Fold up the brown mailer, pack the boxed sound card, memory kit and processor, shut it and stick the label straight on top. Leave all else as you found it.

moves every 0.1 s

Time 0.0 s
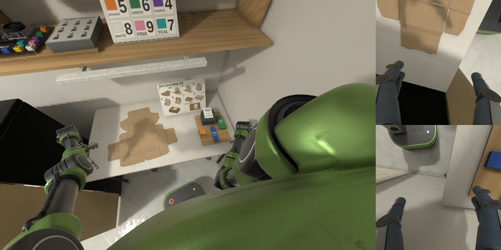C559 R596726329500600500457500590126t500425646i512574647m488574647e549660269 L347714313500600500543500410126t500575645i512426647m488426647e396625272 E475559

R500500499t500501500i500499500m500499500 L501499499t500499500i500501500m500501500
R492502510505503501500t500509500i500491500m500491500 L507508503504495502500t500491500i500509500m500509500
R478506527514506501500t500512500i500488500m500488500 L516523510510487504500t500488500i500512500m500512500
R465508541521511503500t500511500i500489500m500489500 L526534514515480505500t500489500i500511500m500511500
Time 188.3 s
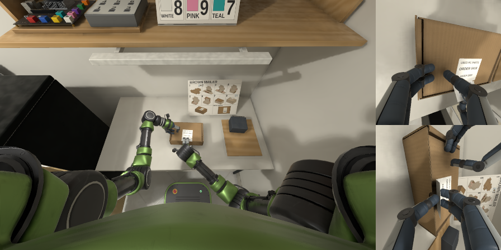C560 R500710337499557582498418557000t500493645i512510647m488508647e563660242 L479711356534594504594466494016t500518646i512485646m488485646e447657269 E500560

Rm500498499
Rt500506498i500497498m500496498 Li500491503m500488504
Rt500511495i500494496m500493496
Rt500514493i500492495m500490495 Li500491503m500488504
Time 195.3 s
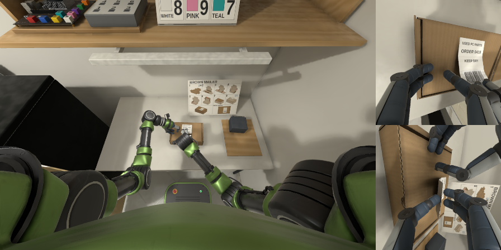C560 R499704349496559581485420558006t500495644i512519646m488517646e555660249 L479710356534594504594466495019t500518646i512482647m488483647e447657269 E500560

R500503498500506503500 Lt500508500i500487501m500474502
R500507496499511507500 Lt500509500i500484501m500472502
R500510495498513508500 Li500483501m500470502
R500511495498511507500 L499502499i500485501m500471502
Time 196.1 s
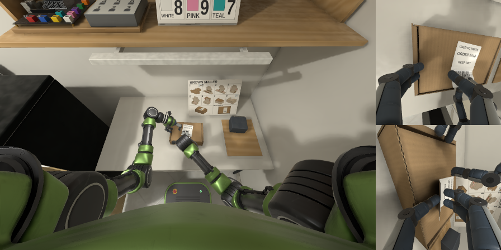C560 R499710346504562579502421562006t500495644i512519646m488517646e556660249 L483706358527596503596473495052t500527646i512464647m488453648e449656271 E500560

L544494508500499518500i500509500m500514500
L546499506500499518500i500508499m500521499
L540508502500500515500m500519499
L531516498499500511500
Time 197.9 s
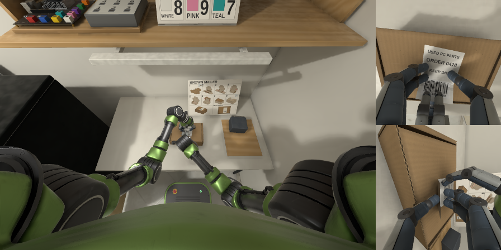C560 R499710347503562579502421562007t500494645i512519646m488517646e555660249 L502711360500600502600500496036t500527645i512473646m488474646e458654277 E500560

hold
R502499500498503500500
R502499500495506500500 Lt500503501
R503499500493509501500
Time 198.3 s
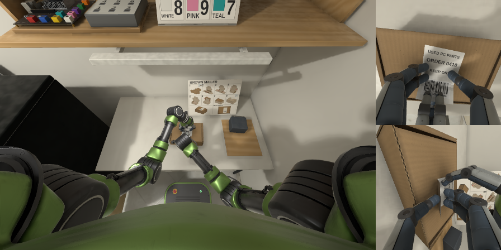C560 R500710347506564576505423564006t500494645i512519646m488517646e555660250 L502711360500600503600500496036t500527645i512474646m488475646e458654277 E500560

R503499499493509501500 Li500500501m500499500
hold
R503499499498503500500
R501500500m500502500 L500505497
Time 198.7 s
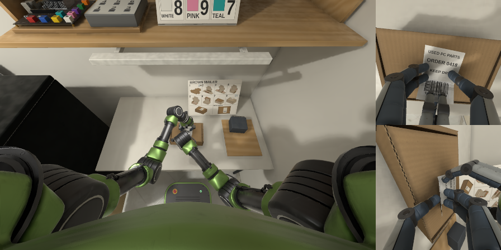C560 R500710346511568573510427567006t500495645i512519646m488517646e553660253 L502711360500600503600500496036t500528646i512474647m488474646e458654277 E500560

hold
Rm500502500
hold
Rm500501500
Rt500500501i500496500m500495500 Lt500496500i500505500m500505500
R500499499m500495500 Lt500495500
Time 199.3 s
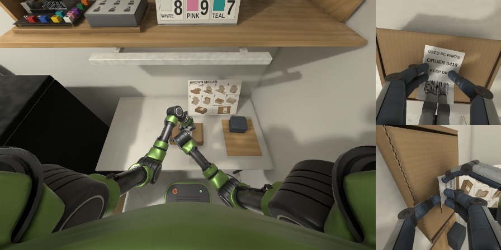C560 R500710347511568572510427567007t500495645i512518646m488518646e552660253 L502711360500600503600500496036t500527646i512474647m488475646e458654277 E500560

Ri500496500 Lm500505500
Ri500496500m500495500 Lt500495500i500505500m500505500
Ri500496500m500495500 Lt500495500i500505500m500505500
Ri500496500m500495500 Lt500495500i500505500
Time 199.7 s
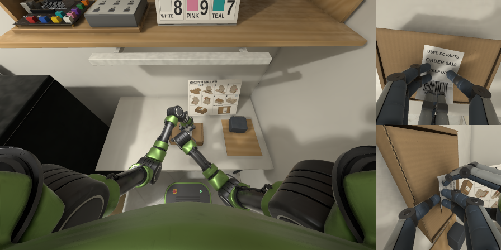C560 R500710347511568572510427567001t500495645i512513646m488512647e552660253 L502711360500600503600500496028t500524646i512478647m488481647e458654277 E500560

Ri500496500m500495500 Lt500494500i500505500
Ri500496500m500499500 Lt500497499i500502500
Ri500496500 Lt500493498i500504499m500504499
Ri500499500m500498499 Lt500490497i500506498m500506498
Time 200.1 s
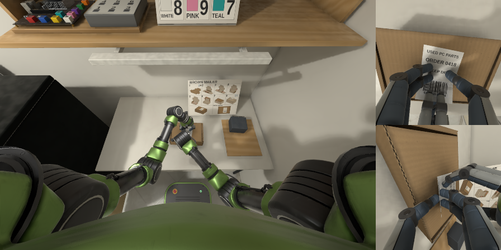C560 R500710347511568572510427567000t500494646i512510647m488510647e552660253 L502711360501600502600499496021t500521645i512482646m488484646e458654277 E500560

Rt500505498i500498499m500496499 L498501498m500506498
Rt500508497i500496498m500493498 L499495498t500494498
Rt500509495i500494497m500492497 L494487499500500497500i500504500
L485479502500500493500t500505503i500497502m500494502
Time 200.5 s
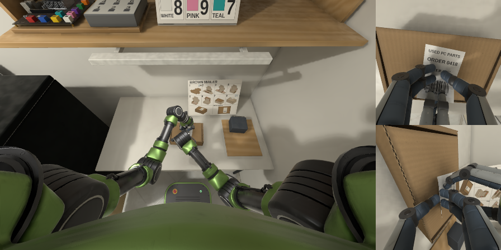C560 R500710346511568572510427567000t500495645i512510646m488509647e552659252 L501710359501600502600499496007t500513643i512487645m488489644e457654276 E500560

Ri500494497 L471479500501500488500t500506503i500496502
Rt500508496i500494498 L460486495501501483500
L453496489501501480500
Rt500508497 L457502488501501482500
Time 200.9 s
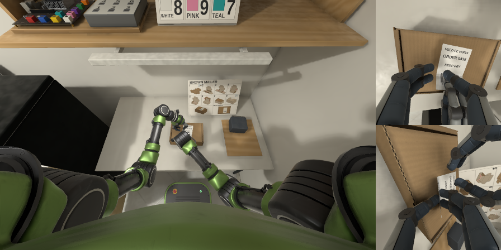C560 R500710346511568572510427567000t500495645i512509646m488509646e552659252 L489705358519598503598481495018t500518645i512483647m488483646e451656272 E500560

L473503492501500489500
L489502496500500495500
hold
hold
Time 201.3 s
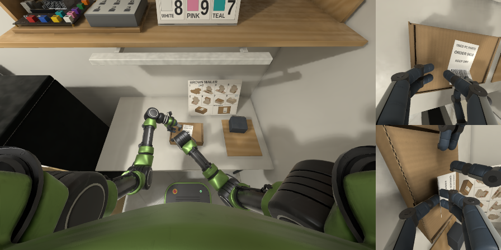C560 R500710346511568572510427567000t500496645i512509646m488509647e553660252 L483706357529596503596471495018t500518645i512483647m488483646e448657269 E500560

L499501499500500500500
L493510497500500497500
L486519495501501494500
L487518495
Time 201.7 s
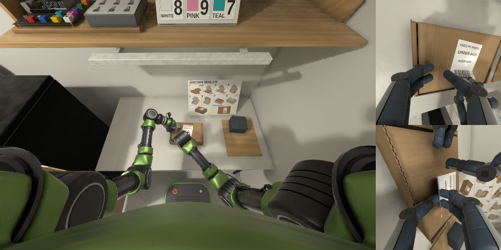C560 R500710346511568572510427567000t500496645i512509646m488509647e552660252 L481709356532595503595468495018t500518645i512483647m488483646e447657269 E500560

L493510497
hold
Li500497501
Li500496501m500496502
R501499499 Lm500495502
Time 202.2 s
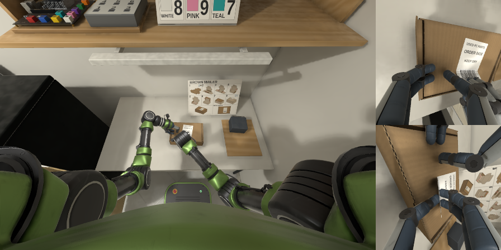C560 R500710346511568572510427567000t500496645i512509646m488509647e552659252 L479711356534594504594466494015t500518645i512486646m488486645e447657269 E500560

R501495501498500501500 L501503499i500495501
R502491503495500501500 Li500494502m500494503
R502488505494500501500 Lm500493503
R502487506495500501500 Lm500492503
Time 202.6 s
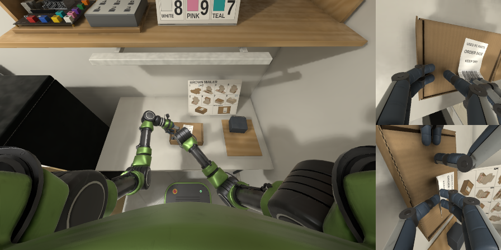C560 R501707348510572569511430571000t500496645i512509646m488509647e551659254 L479711356534594504594466494015t500518645i512485645m488486645e447657269 E500560

R502486505496500500500 L501504499i500493502
R502485505 Li500493503m500491503
R502485505500500500500 Li500492503m500490504
R501484506502500500500
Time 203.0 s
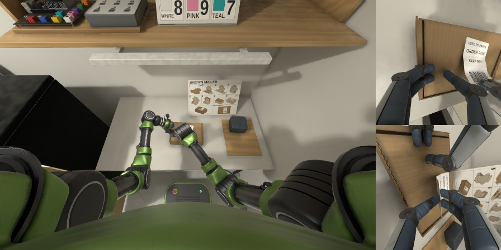C560 R501703349510574567511432573000t500496645i512509646m488509647e550659257 L479711356534594504594466494016t500518645i512485646m488486645e447657269 E500560

R500482506505500499500 Li500491503m500489504
R500481506508500499500 Lm500489504
R501481506510500499500 Li500491503m500488504
R501482506512499498500 Li500490503
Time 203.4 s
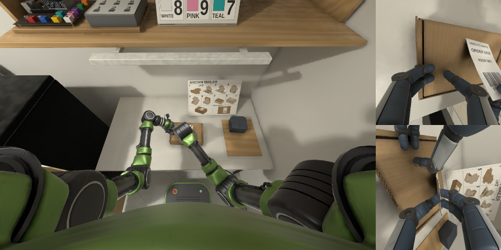C560 R501695352511567574510425566000t500496645i512509646m488509647e550659256 L479711356534594504594466494016t500518645i512485646m488485646e447657269 E500560

R501484506512494498500 Lm500487504
R501487506511490499500 Li500490503m500486504
R501492504507491499500 Li500489503
Lm500485504
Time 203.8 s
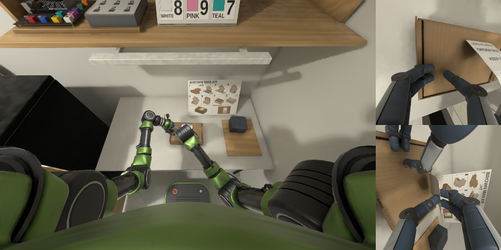C560 R501691354504558582503418558000t500496645i512509646m488509647e552660253 L479711356534594504594466494017t500518645i512484646m488485646e447657270 E500560

R500499500501498500500
Lm500485504
Li500489503
Li500489504m500484504
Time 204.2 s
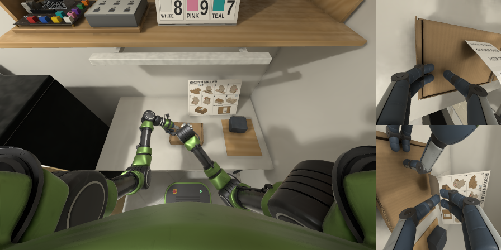C560 R501691354503557582502418557000t500496645i512509646m488509647e553660253 L479711356534594504594466494017t500518645i512484646m488484646e447657270 E500560

R500503500
R500508500500499500500 Li500488504
R501511500 Lm500484504
R501511500500498499500
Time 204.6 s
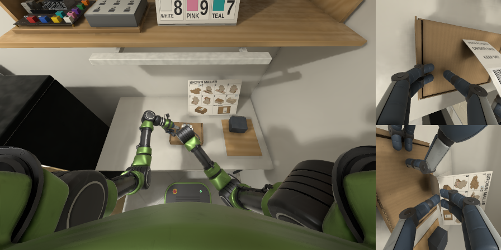C560 R501694355503557582502418557000t500496645i512509646m488509647e553660252 L479711356534594504594466494017t500518645i512483646m488484646e447657270 E500560

R500511496 Lm500483504
R499512492
R499513489
R499513488 Li500488503
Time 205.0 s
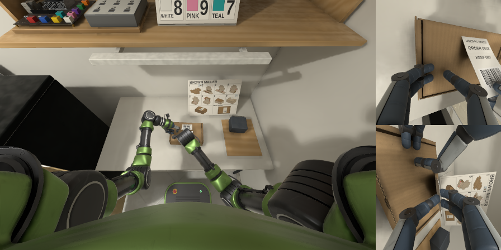C560 R501698352502557582501418557000t500496645i512509646m488509647e554660251 L479711356534594504594466494018t500518645i512483647m488484646e447657270 E500560

R500514488
R499514490 Li500487503m500482505
R500515491
R500515492
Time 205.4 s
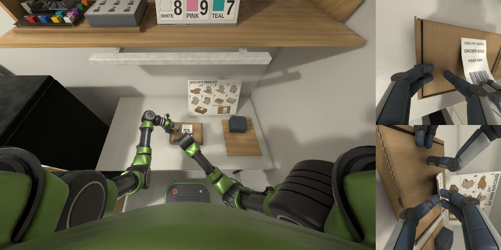C560 R501703349502557582501418557000t500496645i512509646m488509647e556660248 L479710356534594504594466494018t500518645i512483647m488483646e447657270 E500560

R499510495
R499505497
Lm500482504
hold
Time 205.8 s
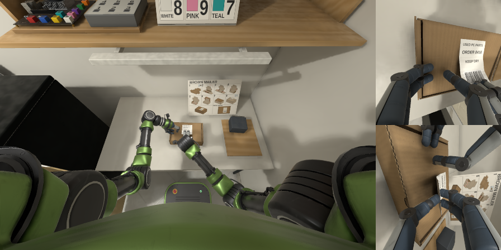C560 R501705348502557582500418557000t500496645i512509646m488509647e557660247 L479710356534594504594466494018t500518645i512482647m488483647e447657270 E500560

hold
hold
Li500489503m500481504
R499500501
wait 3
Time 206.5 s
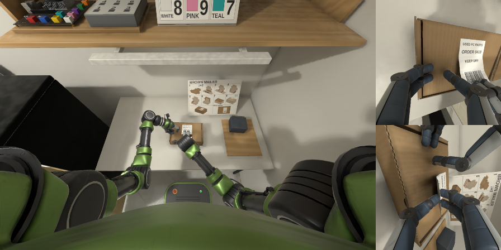C560 R501705348502557582500418557000t500496645i512509646m488509647e557660248 L479710356534594504594466494018t500518645i512482647m488483647e447657270 E500560

R499504499496500500500
R499508499493500500500
R499511499490500501500
R500511500489500501500
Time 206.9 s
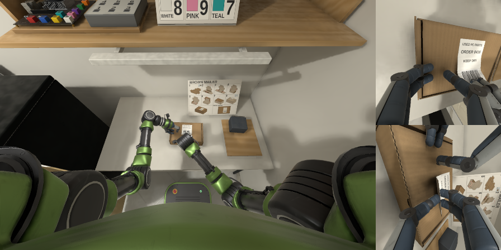C560 R501708348502563578501422563000t500496645i512509646m488509647e555660249 L479710356534594504594466494018t500518645i512482647m488483647e447657270 E500560

R500508500492500500500 Lm500480504
hold
R500501499498500500500
Rt500507497i500493497 Li500490503
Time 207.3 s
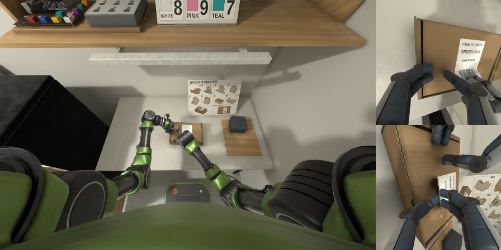C560 R501710347502568573501427568000t500496645i512509646m488509647e554660251 L479710356535594504594466494018t500518645i512482647m488483647e447657270 E500560

R500500500
L499504500t500504500i500485502m500475503
L502493504499499504500t500509500i500479502m500468502
L508482509499499509500i500477501m500467501
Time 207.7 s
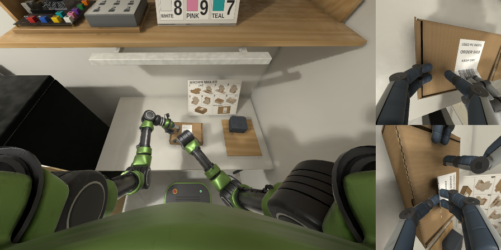C560 R501710347502568573501427568000t500496645i512509646m488509647e554660252 L479710356534594504594466494023t500520645i512480647m488481647e447657270 E500560

L521481511499499514500i500482500m500472500
L533486509500499517500i500501499m500485499
L542492506500499519500t500501500i500510499m500510499
L545497503500499519500i500512499m500520499
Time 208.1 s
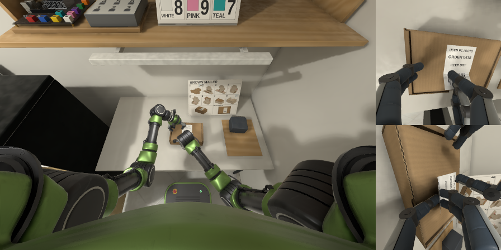C560 R501710347502569573501427569000t500496645i512509646m488509646e554660251 L487705359518598502598482496053t500527645i512463648m488451648e452656273 E500560

L542504500499500515500m500520499
L536511497500500509500m500512499
L523515497500500504500
L510515497
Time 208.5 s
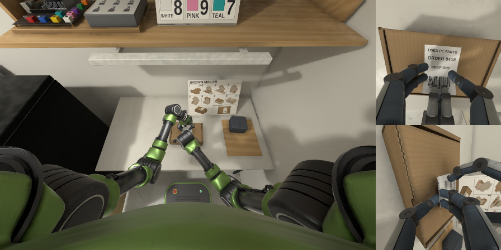C560 R501710347502568573501427568000t500496645i512509646m488509646e554660251 L501708359500600502600500496038t500527645i512473647m488472647e457654277 E500560

L502513498
L500511498m500501500
hold
L500504499
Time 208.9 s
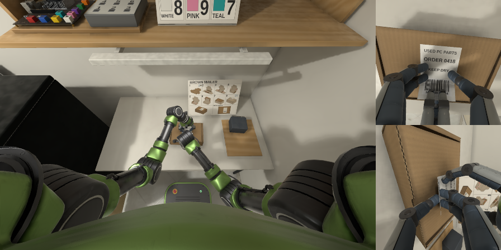C560 R501710347502568573501427568000t500496645i512509646m488509646e554660251 L501711360500600502600500496037t500527645i512473646m488473646e458654277 E500560

Li500501500
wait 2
Rt500499500i500503500m500503500
Rt500499500
Rt500501500
Rt500501500i500503500m500503500 Li500502501
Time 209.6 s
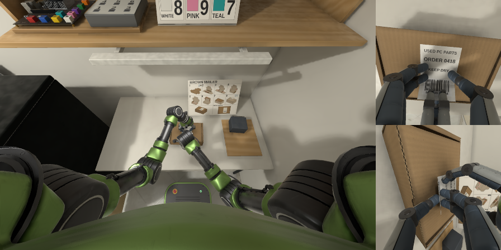C560 R501710347502568573501427568000t500495645i512512646m488511646e554660251 L501711360500600502600500496037t500527645i512473646m488473646e458654277 E500560

hold
Ri500503499m500503499 Lt500501501
Ri500503500m500503500
Ri500504500m500504500
Ri500504501m500505501 Lt500501500
Ri500504500 Li500502500
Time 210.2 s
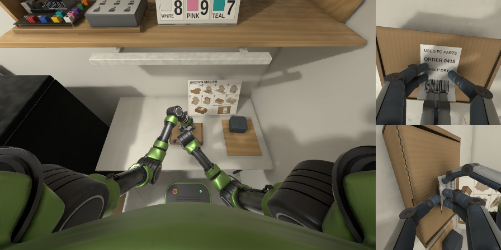C560 R501710347502568573501427568004t500496645i512517646m488516646e554660251 L501711360500600502600500496037t500527646i512473647m488474646e458654277 E500560

Ri500504500m500504500
hold
Li500502500
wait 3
R501500499 Li500503500
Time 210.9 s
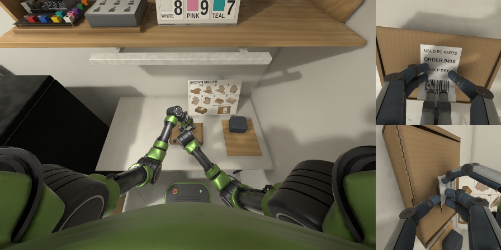C560 R501710347502568573501427568008t500496645i512520646m488520646e554660251 L501711360500600502600500496037t500527645i512473646m488474646e458654277 E500560

Li500503501
hold
hold
R501500498498500500500
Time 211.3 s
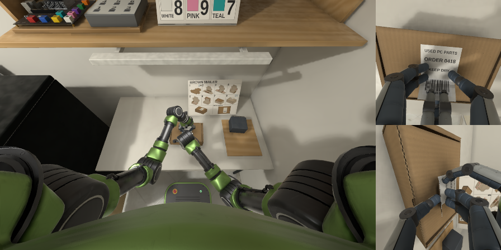C560 R501710347502568573501427568008t500496645i512520646m488520646e554660251 L501711360500600502600500496037t500528645i512474647m488474646e458654277 E500560

R501500497496500500500
R500499496494500500500
R500499495493500500500
R500499494493500500500
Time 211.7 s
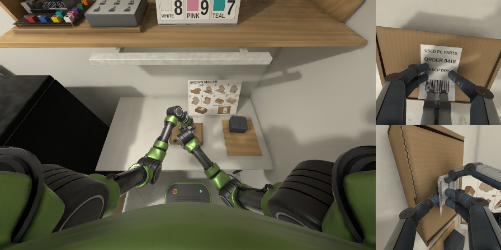C560 R501710346502573569501431573009t500495646i512520646m488520646e553660252 L501711360500600502600500496037t500528645i512474647m488474646e458654277 E500560

R500499493493500500500t500501499
R500499493493500501500
R500498493493500501500
R500498492493500500500 Li500501500
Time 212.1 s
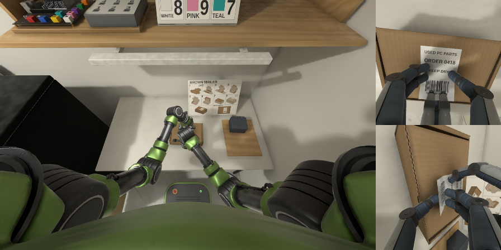C560 R501711344501578562502438578009t500494646i512520646m488520646e552659254 L501711360500600502600500496036t500528645i512475647m488474646e458654276 E500560

R500498493494500500500
R499499494496500500500 Li500498501
R499499496
Lt500501501i500497501
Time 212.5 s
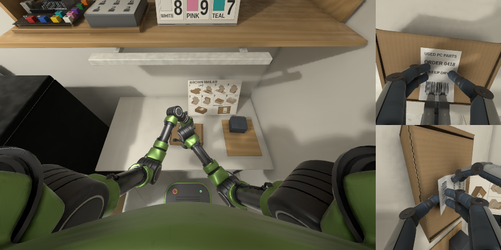C560 R501711343502582558502442582008t500495646i512520646m488520646e551659255 L501711359500600502600500496035t500528645i512476646m488474646e458654276 E500560

hold
Li500496501
R500498498 Li500496501
R501498500 Li500495501
R503498501
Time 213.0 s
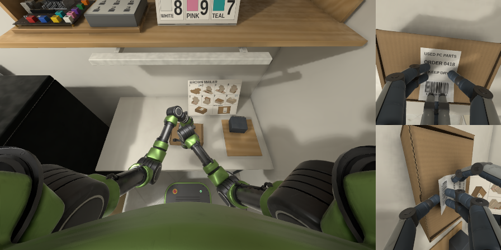C560 R501711343501582558502442582008t500495645i512520646m488520646e551659255 L502711360501600502600499496035t500527646i512476646m488473646e458654277 E500560

R504498501 Li500494501
R505499500
R506500499 Li500494501
R505500499
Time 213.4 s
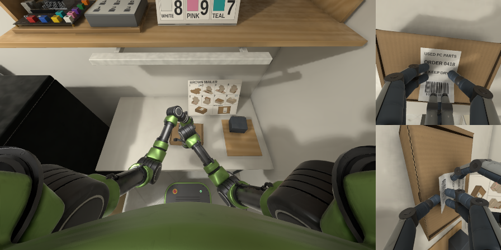C560 R502710343501582558502442582008t500496645i512520646m488520646e552659255 L502711360501600502600499496036t500527646i512474646m488474646e458654277 E500560

R503500498
R501500497m500501500 Lt500502500m500500501
R500500496
R500499496
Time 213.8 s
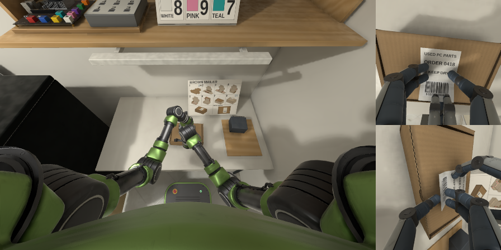C560 R503710343501582558502442582008t500496645i512520646m488521646e552659254 L501711360501600502600499496037t500528646i512473646m488474647e458654277 E500560

R500499496
R500499496
R499500495 Lm500499500
R499500495
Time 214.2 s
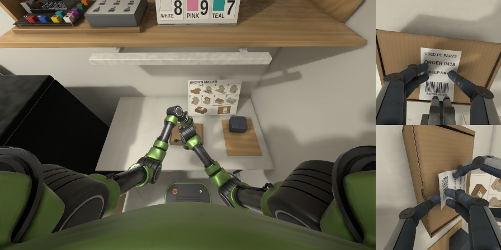C560 R503710341501582558502442582008t500496645i512520646m488521646e553659253 L501711360500600502600500496037t500528645i512473646m488474647e458654277 E500560

Li500496502m500498501
Li500497502
hold
hold
R506495494501507507500t500482500i500501500 L499497499
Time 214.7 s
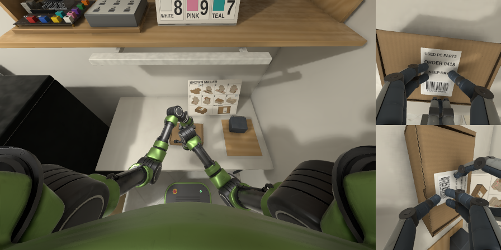C560 R503710341501582558502442582008t500496645i512520646m488521646e553660253 L501711360500600502600500496037t500528645i512473647m488474647e458654277 E500560

R511491488503514513500t500474500i500509500m500508500 L499490501m500498500
R516487483505519518500t500472500i500514500m500513500 L500489511t500499500i500497501
R518486481506520519500 L502493520500501500500t500499500i500501499m500500499
R519486483506520519500 L502505518i500503499
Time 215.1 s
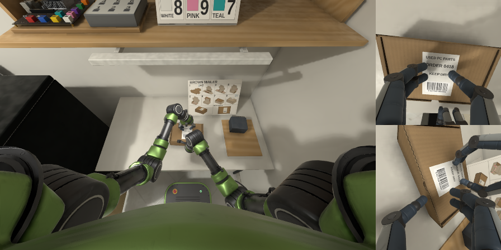C560 R508706336498579561528441576047t500467645i512532646m488531647e560660242 L502709363500600502600500496039t500528646i512471648m488473647e458653280 E500560

R520487485506520519500i500503500 L501514510500501500500i500503499m500501500
R521488488506520519500 L500514502
R522489489506520519500 L499506499
R523490491506520519500 L499499498
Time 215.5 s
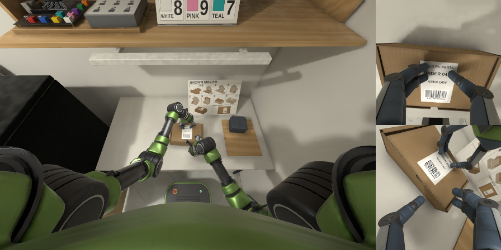C560 R515702332496574567558447561053t500464645i512534646m488534647e567658229 L502711366500600502600500495037t500528645i512473646m488473647e459651284 E500560

R524490493506520519500 L499493496
R524489493506520519500 L498491481
R524489492506520519500 L498493464
R523489490506520519500 L497497450
